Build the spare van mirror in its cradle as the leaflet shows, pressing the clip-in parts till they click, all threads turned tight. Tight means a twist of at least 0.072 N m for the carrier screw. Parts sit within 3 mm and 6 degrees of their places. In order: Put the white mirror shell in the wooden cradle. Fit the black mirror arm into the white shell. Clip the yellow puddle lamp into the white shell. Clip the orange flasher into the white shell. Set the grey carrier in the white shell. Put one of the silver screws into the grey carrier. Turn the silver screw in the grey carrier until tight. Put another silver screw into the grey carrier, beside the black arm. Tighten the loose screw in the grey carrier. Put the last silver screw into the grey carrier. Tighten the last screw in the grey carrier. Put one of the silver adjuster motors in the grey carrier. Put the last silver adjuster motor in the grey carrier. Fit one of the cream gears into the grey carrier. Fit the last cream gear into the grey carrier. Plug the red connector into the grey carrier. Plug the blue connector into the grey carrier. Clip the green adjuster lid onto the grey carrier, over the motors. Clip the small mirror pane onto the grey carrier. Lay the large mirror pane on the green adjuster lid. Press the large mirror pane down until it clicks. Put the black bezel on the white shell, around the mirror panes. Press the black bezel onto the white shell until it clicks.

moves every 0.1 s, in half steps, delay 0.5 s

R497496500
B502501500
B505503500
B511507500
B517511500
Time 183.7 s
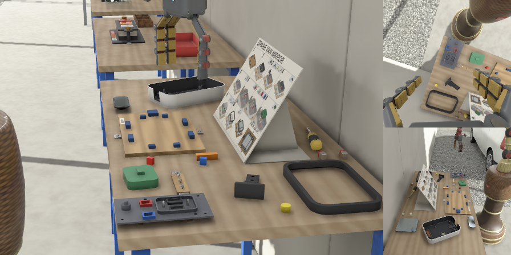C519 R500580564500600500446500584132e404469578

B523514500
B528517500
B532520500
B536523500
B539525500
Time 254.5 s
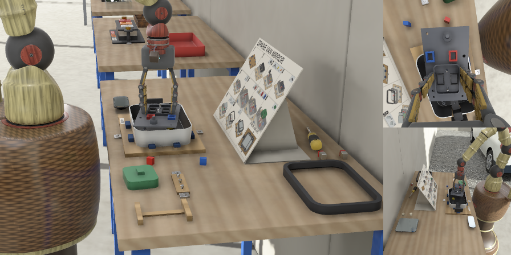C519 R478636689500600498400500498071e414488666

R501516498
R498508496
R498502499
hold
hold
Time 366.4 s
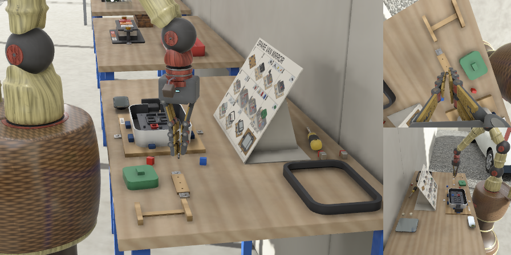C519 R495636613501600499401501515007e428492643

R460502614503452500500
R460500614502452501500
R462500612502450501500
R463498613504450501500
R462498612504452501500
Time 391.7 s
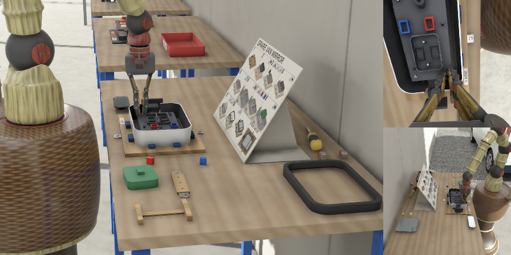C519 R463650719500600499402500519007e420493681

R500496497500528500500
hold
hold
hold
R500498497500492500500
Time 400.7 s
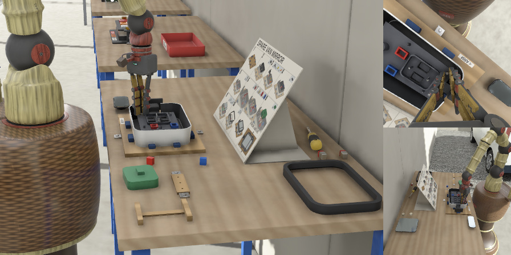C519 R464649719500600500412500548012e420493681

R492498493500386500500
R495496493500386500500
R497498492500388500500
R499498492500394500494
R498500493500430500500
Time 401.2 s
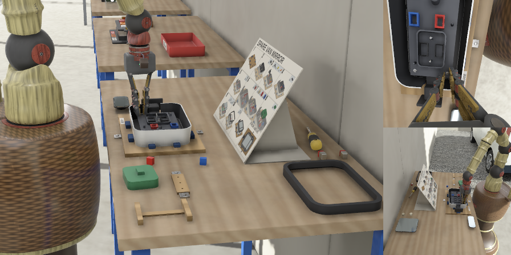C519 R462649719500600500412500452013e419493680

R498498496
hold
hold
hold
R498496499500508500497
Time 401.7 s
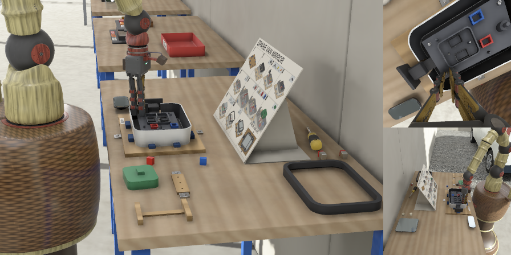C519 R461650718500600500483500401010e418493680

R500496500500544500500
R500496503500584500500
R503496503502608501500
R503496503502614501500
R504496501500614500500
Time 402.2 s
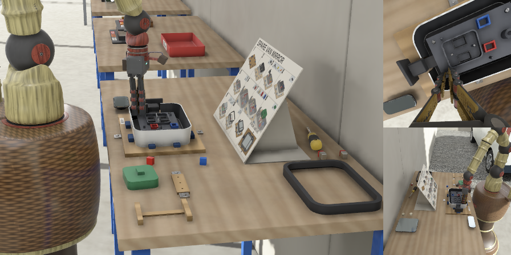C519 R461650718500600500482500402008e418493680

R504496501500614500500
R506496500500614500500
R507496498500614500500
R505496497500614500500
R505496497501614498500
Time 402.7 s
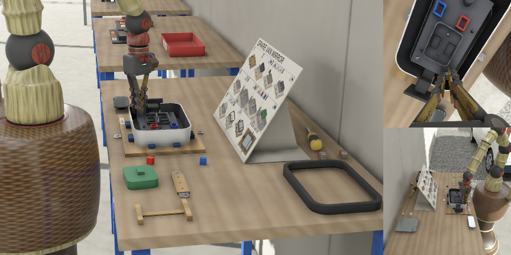C519 R462650719500600500413500451007e419493681

R505496494501612498500
R505496494500606500505
R502496494500570500500
hold
hold
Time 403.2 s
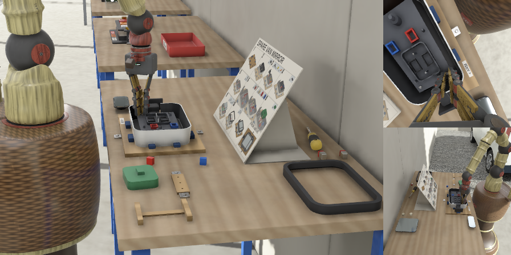C519 R464650719500600500412500547007e420493681

hold
hold
R498498499500492500500
R497496500500456500500
R496496502500416500500
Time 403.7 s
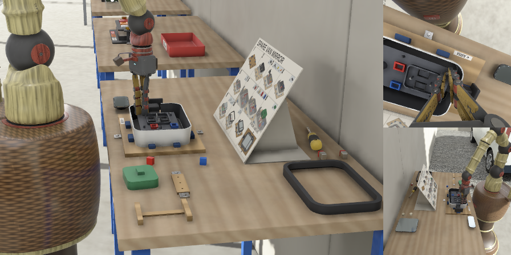C519 R464649719500600500446500584012e420493681

R494496500500392500500
R493498499500386500500
R494496498500386500500
R494496498500386500500
R493496496500386500500
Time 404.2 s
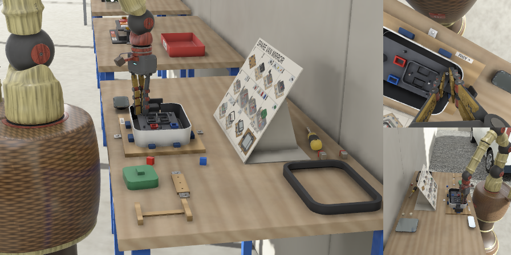C519 R464649719500600500424500565013e420493681

R492498493500386500500
R494498492500388500500
R495498493500388500500
R498498493500386500500
R498498493500392500494
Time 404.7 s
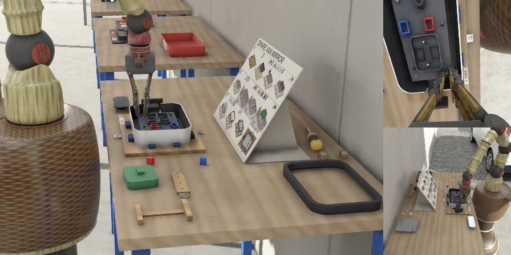C519 R462649719500600500404500471013e419493681

R498498493500430500500
hold
R500498497500496500500
hold
hold
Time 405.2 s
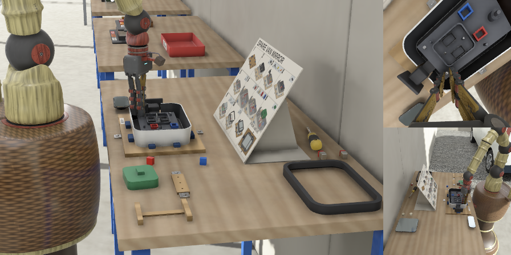C519 R461649718500600500479500402013e419493680

hold
R500496497500500500497
hold
hold
R500498500500544500500
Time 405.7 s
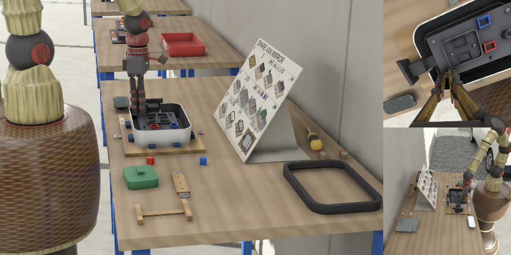C519 R461650718500600500484500401008e419493680

R500498503500590500500
R502498504500612500500
R503496503500614500500
R504496501500614500500
R504496501500614500500
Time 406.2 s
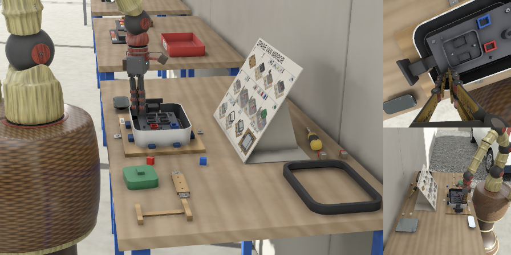C519 R461650718500600500465500406007e419493680

R504496498501614498500
R504496498501614498500
R505496497500614500500
R507496495500612500500
R505496494500612500500
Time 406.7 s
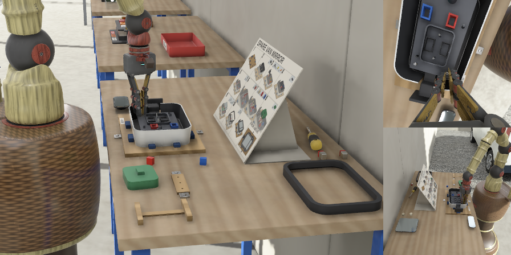C519 R462650719500600499402500479007e420493681

R505496494501606498505
R501496496501570498500
R500496497
R500496497500504500500
hold
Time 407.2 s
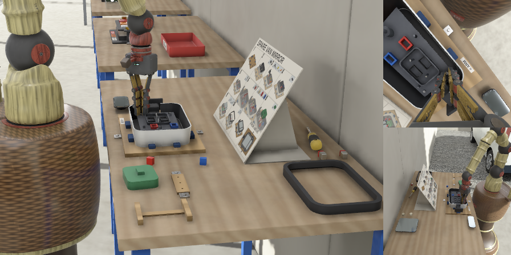C519 R464650719500600499422500563007e420493681

hold
R498498499500492500500
R497496500500456500500
R494496500500416500500
R494496500500392500500
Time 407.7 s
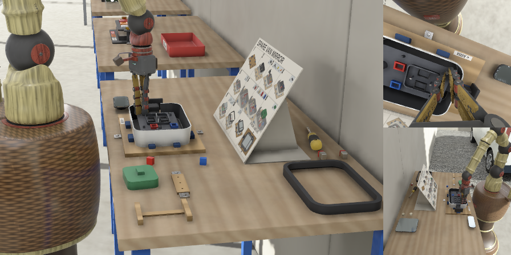C519 R464649719500600500445500584013e420493681

R493498499500386500500
R494498498502386501500
R494498498502386501500
R493496496500386500500
R494496495500386500500
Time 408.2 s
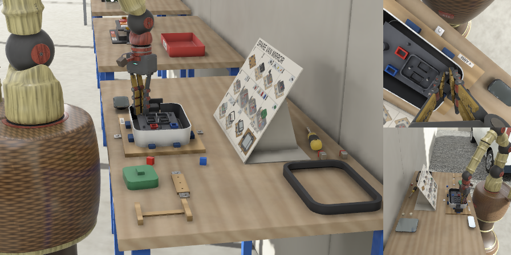C519 R463649719500600500413500548013e420493681

R494496495500388500500
R495498493500388500500
R497498492501386498500
R498500490500394500500
R498500493500430500500
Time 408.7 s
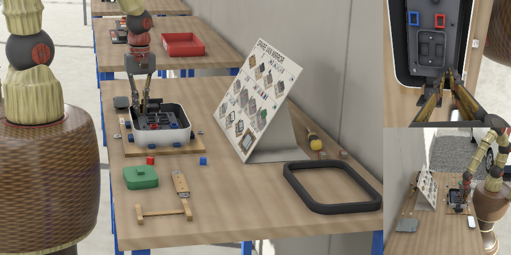C519 R462649719500600500412500452013e419493680

R498502496500472500487
hold
hold
hold
R498502499500500500500
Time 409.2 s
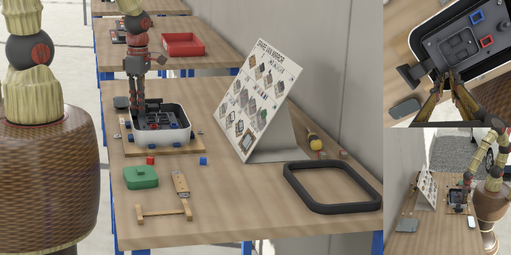C519 R461650718500600500483500401013e419493680

R500500497
hold
hold
R498500499500508500500
R500500500500546500500
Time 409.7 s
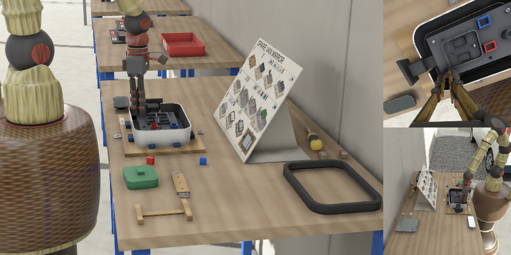C519 R461650718500600500484500401008e419493680

R500502503500586500500
R502502504500610500500
R503502503500614500500
R504502501500616500500
R504504501500616500500
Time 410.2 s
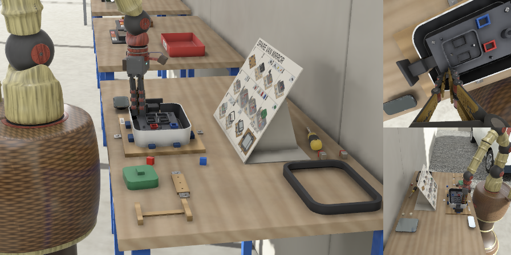C519 R461650718500600500473500404007e419493680

R506504500500616500500
R506504500500616500500
R505504497500616500500
R505506497500616500500
R505506494500616500500
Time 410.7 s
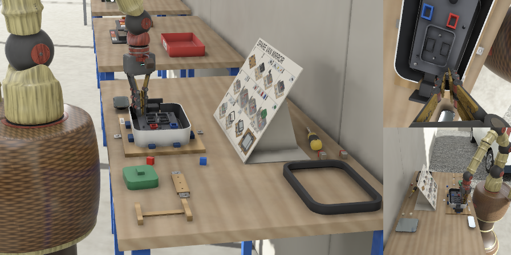C519 R462650719500600500402500478007e420493681

R505506494501608498510
R502506494501572498505
hold
R498506496500508500500
hold
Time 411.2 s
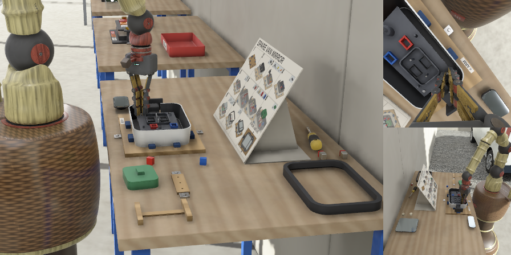C519 R464650719500600499428500570007e421493681

hold
hold
R500502497
R500498497
hold
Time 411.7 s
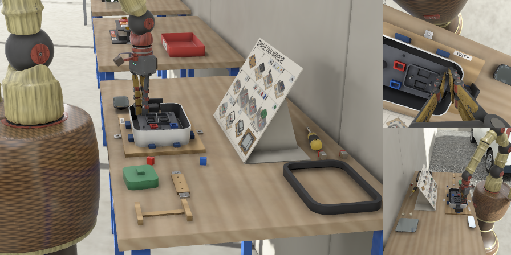C519 R464650719500600500445500584012e420493681

hold
R498484496
R500466497
R507436495500502500500
R515416489500506500522
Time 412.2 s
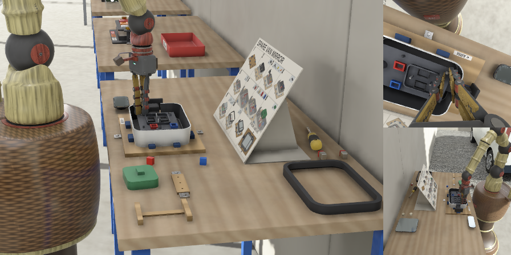C519 R464650719500600500446500584012e420493681

R533402481500512500500
R548402472500518500500
R564410465500524500500
R576420460499528502500
R582426457499530502500
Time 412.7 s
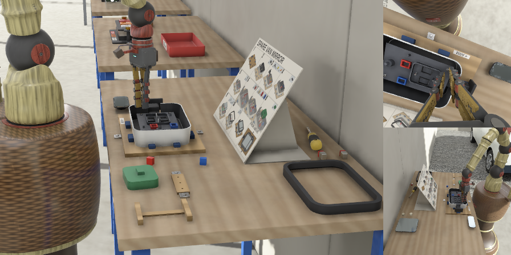C519 R466639718500600500447500585012e414489675

R585428457500532500500
R583428455498532499500
R584426454498532499500
R583428455498530499500
R583430455498530499500
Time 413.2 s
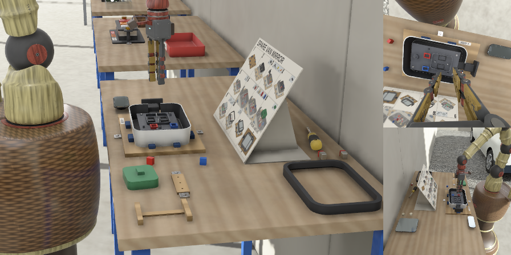C519 R482617710500600501465499594034e410485667

R583428455498532499500
R580428456498532499500
R580428456498530499500
R580428456498530499500
R582428457498530499500
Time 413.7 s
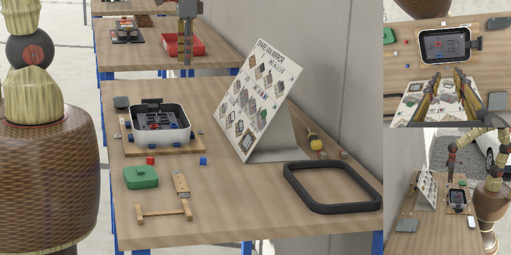C519 R503599699500600501492499600034e415484666

R581428458500530500500
R581428458500530500500
R579430457498530499500
R583438455498532499500
R587448454498534499500
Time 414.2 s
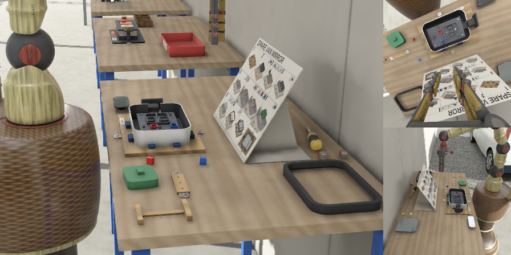C519 R524581688500600500520500598034e425485665

R593476453498536499500
R596506453498536499500
R593536453500534500500
R586554455501534498500
R582562457500532497500
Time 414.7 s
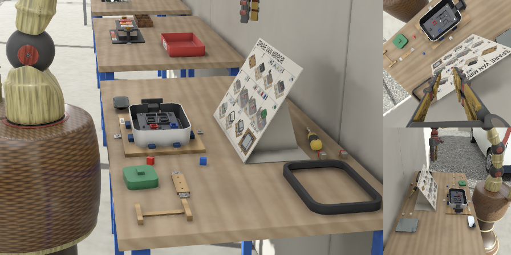C519 R546565677499600500546500589034e442490664

R581564458498532496500
R581564458498532499500
R579568460498530499500
R572578465500528497500
R562588471500524497500
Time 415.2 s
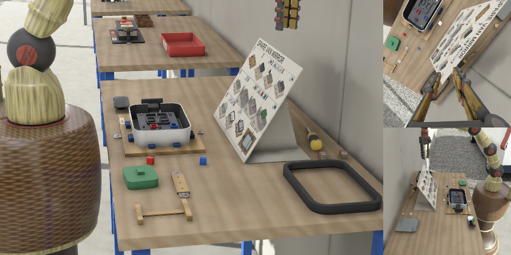C519 R569574665499600501571500571034e464503660

R541598480500516497500
R525604487500510497500
R508610497
R499614502
R496614505
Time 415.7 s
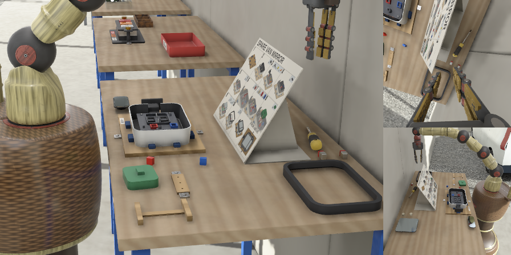C519 R591595654499600500587501549034e484523656

R495614503
R496612502
R496606502
R496584502
R496560502
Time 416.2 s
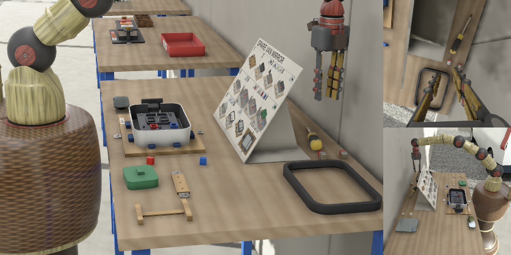C519 R593621653499600500589500546034e489533655

R496538502
R496526502
R497512500
R496508499
hold
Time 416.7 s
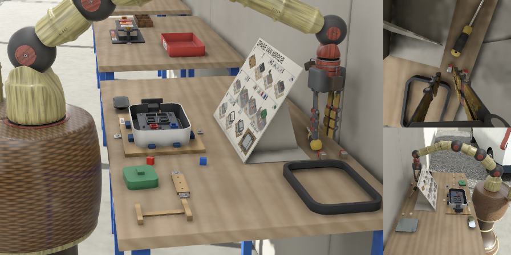C519 R593646653500600500589500546034e493541655

R496498502
hold
hold
hold
hold
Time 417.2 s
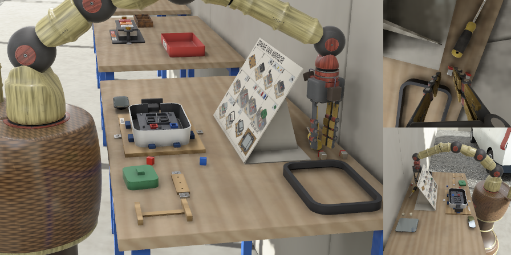C519 R593651653500600500589500547034e494543655

hold
R493494502
hold
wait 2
R499498502500508500500
R500500503500514500500
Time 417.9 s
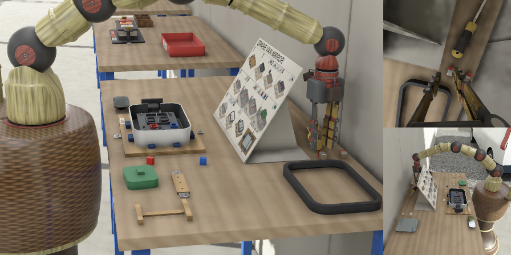C519 R593650653500600500589500547034e494543655

R503502505500524500500
R505506507500530500500
R505512507500534500500
R503516505500530500500
R502516504498518499500
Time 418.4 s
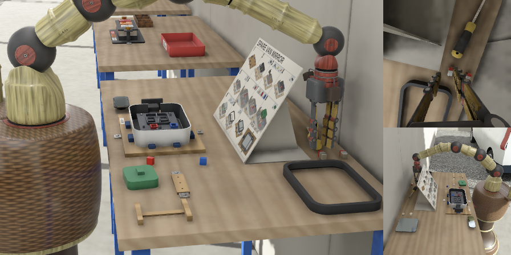C519 R593651653500600500591500542034e494544656

R499518502498508499500
R497510500
R496502499
hold
R494496500500500500473
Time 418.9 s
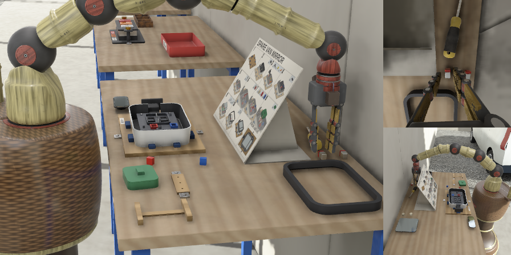C519 R595655655500600500598500519034e496548656

hold
hold
hold
hold
hold
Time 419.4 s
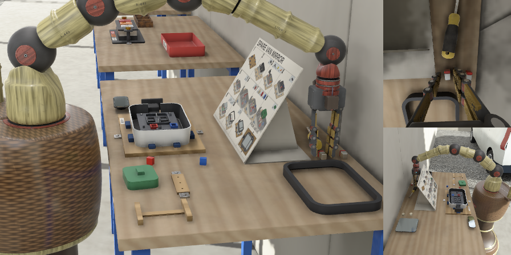C519 R595657655500600500598500518034e496548656

hold
hold
hold
hold
hold
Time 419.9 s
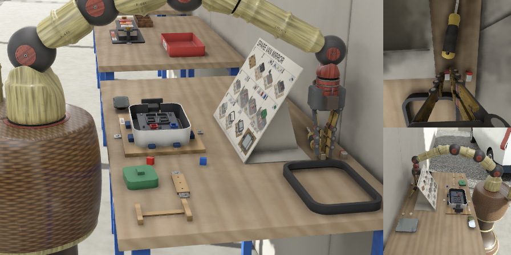C519 R595657655500600500598500518016e496548657

hold
R497480500
R497462500
R498432493500496500500
R499412483500492500500
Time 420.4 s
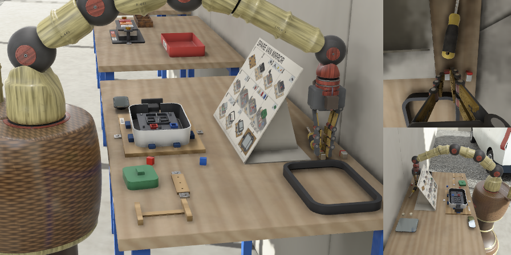C519 R595657655500600500598500518015e496548657

R503400460500482500500
R502406439500472500500
R505422417502462501500
R509432407500458500500
R505452412500460500500
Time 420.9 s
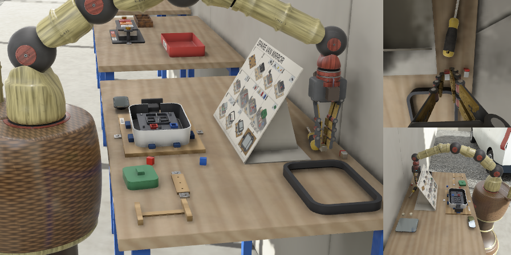C519 R595646653500600500598500521015e494543656

R497468424500462500500
R471484448498464499500
R440496469497464500500
R406500480497458500500
R389500481500452500500
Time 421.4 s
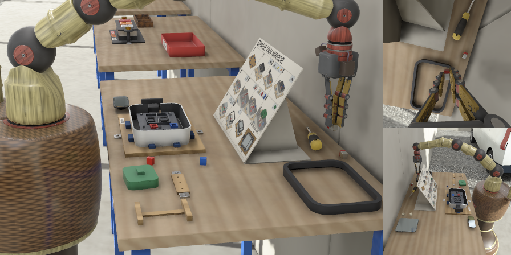C519 R597627633500600501587500550015e493540646

R381504479502448501500
R382504478502448501500
R385504480499446502500
R384504479499446502500
R382504481499446502500
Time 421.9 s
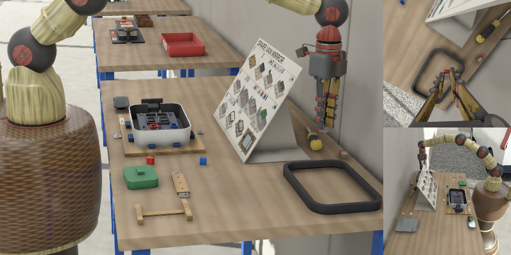C519 R578627623501600500560500580015e481525642

R382502483500448503500
R382502496500444503500
R388504514500440503500
R398504545499438502500
R413504570499440502500
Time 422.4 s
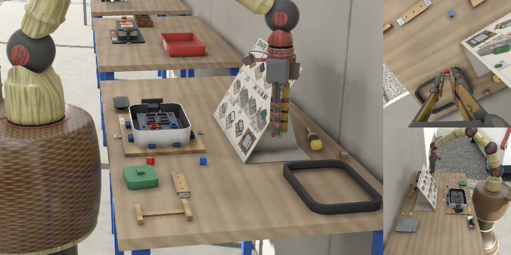C519 R552629618501600500521500598015e462507641

R427502591499442502500
R438504600502446501500
R443502604502448501500
R444504605502448501500
R444502605502448501500
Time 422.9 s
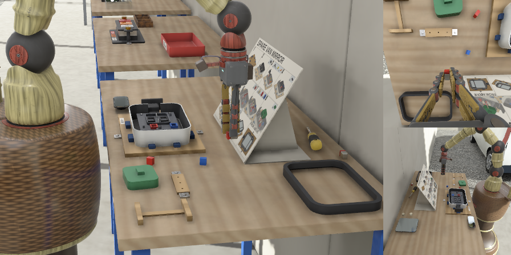C519 R525630625501600500470501595015e444497646

R443504604503448503500
R443502604504446501500
R444502605503446500500
R444502605503448500500
R444504605502448501500
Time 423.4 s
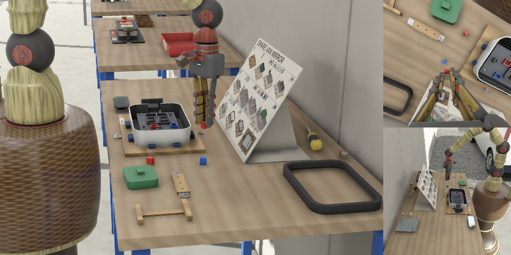C519 R510632651500600499430501571015e433492656

R444504605502448501500
R444502605502448501500
R445502603503448503500
R448506598503450503500
R460516577504462501500
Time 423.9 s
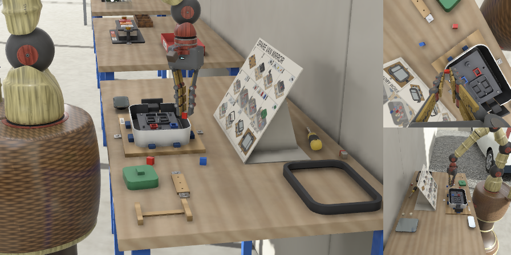C519 R496634677500600499405500531015e424490664

R473526553504474501500
R487528528503486500500
R495524512502494501500
R499516502
R500510497
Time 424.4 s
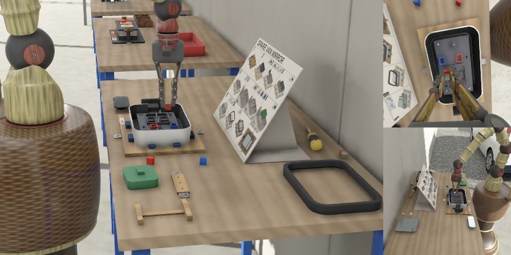C519 R483637702500600499401500489015e420490671

hold
hold
hold
hold
hold
